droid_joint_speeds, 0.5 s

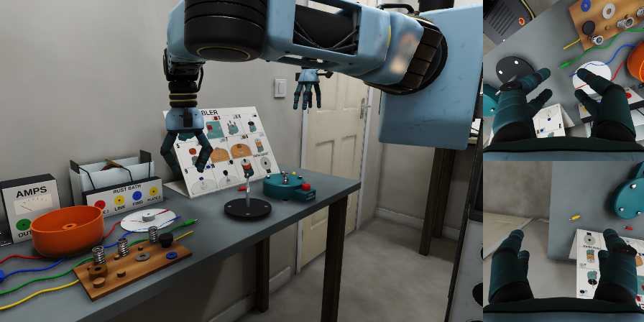R joints 109 63 -92 102 -78 102 130, 459 -296 273, 0 0 -100, 0 100 0, 112, tips 19 -66 131, 19 66 131, -19 66 131, -19 -66 131. L joints 108 66 -110 104 -83 84 89, 466 316 159, 0 -1 -100, 60 80 -1, 37, tips 19 27 131, 19 -27 131, -19 -26 131, -19 27 131. Torso joints 688. Base. Camera -21 740 321, 60 -77 -23, -79 -61 -1

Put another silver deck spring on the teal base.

[0.00, 0.00, 0.00, 0.00, 0.00, 0.00, 0.00, 0.00, 0.000, 0.000, 0.000, 0.000, 0.000, 0.000, 0.000, 0.000, 0.000, 0.000, 0.000, 0.000, -0.32, 0.00, -0.09, -0.46, -0.05, -0.35, -0.04, 0.67, 0.000, 0.000, 0.000, 0.000, 0.000, 0.000, 0.000, 0.000, 0.000, 0.000, 0.000, 0.000, 0.000, 0.000, 0.000, 0.000]
